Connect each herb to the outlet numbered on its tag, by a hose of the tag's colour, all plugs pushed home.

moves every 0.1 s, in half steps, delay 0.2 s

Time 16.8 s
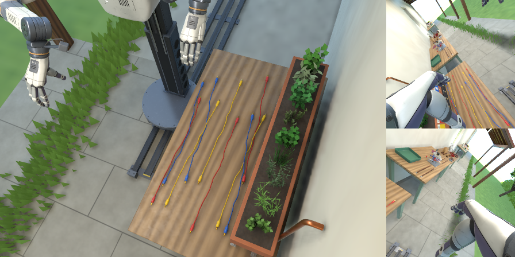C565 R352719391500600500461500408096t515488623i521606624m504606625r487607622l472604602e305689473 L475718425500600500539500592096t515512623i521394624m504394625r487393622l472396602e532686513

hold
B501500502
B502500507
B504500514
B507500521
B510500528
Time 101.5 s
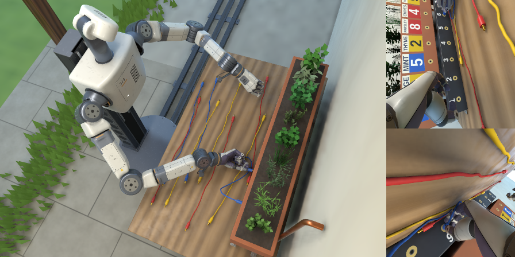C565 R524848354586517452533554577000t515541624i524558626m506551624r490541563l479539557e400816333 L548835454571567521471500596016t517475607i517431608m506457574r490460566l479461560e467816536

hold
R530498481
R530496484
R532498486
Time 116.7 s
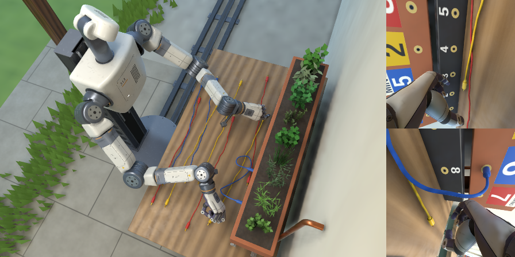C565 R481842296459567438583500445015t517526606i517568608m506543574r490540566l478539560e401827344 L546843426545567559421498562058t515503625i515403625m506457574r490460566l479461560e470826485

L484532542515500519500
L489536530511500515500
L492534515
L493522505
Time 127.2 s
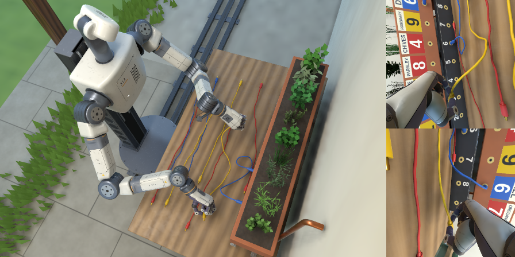C565 R476844299499563422600507505003t518533606i519558608m506545563r490543556l478542550e371824330 L522825403562569537459489590004t519468608i519444609m506455562r490457556l478458551e470824478

R519498490500462506500t500509495i502490494 L480494418494532500500
R521500489500460506500i502489494 L477500415493532499500t500495496i501510495
R521500489499460504500t500511494i502487493 L478498416491530498500t500493495i501511494
R521500489499460504500 L480500415489530498500t500492495i502512493
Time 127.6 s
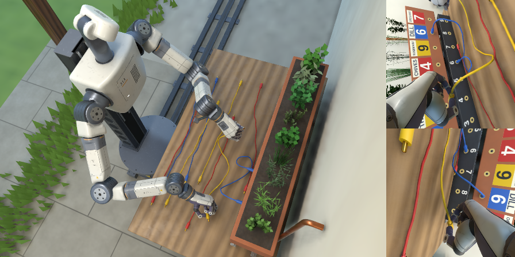C565 R480843298516563424595511529003t518533606i518558608m506545563r490543556l478542550e369818325 L519822388568569523478490597004t519468608i519444609m506455563r490457556l478458551e470822472

R521502489500462506500 L480500415486530498500t500491494i502513492
R519502490500462506500 L480500418484530499500t500490493i503514491e502486477
R519502490499460504500t504510496 L478500416484530499500e515472484
R516508491499460504500t505509497i494491494 L478500416484530499500e525460484
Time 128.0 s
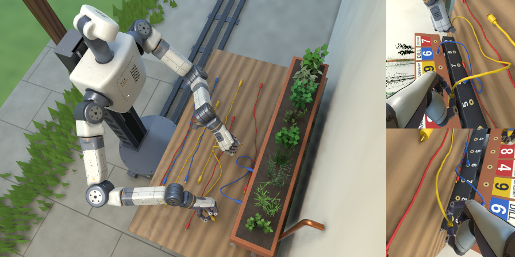C565 R486843296536563432581515557000t515535605i527555607m506545563r490543556l478542550e369809319 L514822367572569499502499600004t519468608i519444609m506455563r490457556l478458551e469819464

R514514494499460504500t505507497 L480500415483530501500e529450486
R511518497497460506500t505504499i494494496m500501499 L483500417482528502500e529446483
R512518495497460506500t503504498i496494496 L489502423482528502500e524444479
R515520495499464504500 L506510433485526502500e522442479
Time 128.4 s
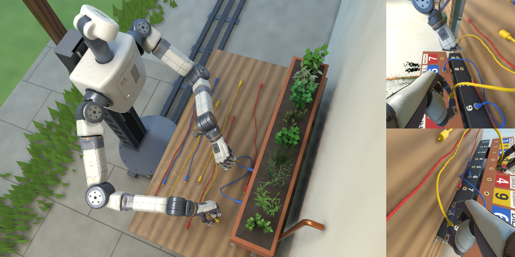C565 R489844294550564442564518575001t517535606i524557609m506545563r490543556l478542550e371805317 L510822351571568480520508598004t518468608i519444609m506455563r490457556l478458551e473812461

R519520493500470503500i500494497 L527516449486520504500e520440480
R522518493500480503500i501495497 L534514468492512503500e515450484
R522512493 L527510484e506466487
L514504494t500492494i502512492e502482491
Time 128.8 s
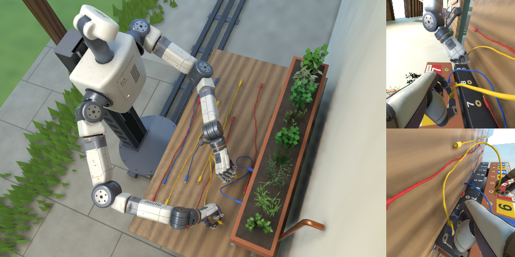C565 R493849294562565457541520589003t520533607i518557608m506546562r490543556l478542550e381806319 L511824335564566459537520591004t518468608i519444609m506455563r490457556l478458551e478797456

R504500498 Lt500495496i501509495m500500499
Lt500497497i501508496
hold
hold
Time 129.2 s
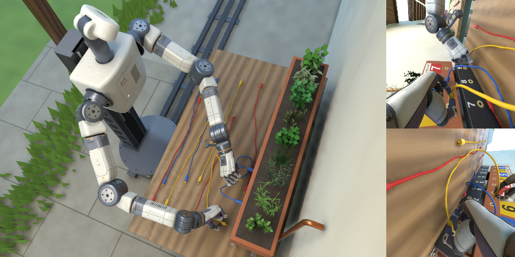C565 R496850293563566458539520590004t520533607i519557608m506546562r490543556l478542550e384807320 L514824333563566458538521590004t518468608i518444609m506455562r490457556l478458551e478795455

R510500495500498503500 L510502495500502500500
R521500492502496504500 L519502493500504500500e504474487
R528500490503496505500 L525502490e502466483
R525500493500498506500 L526500491e499470483
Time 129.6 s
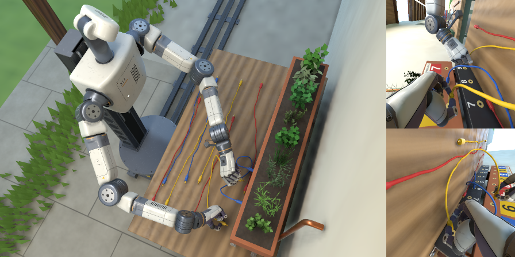C565 R497850292562566459538521590004t520533607i519557608m506546562r490543556l478542550e387806321 L515825332562566458539521590004t518468608i518444609m506455562r490457556l478458551e478793453

R518498495500498503500 L518500492
R510500495t499505497 L510498495
R505500497 L505500497
hold
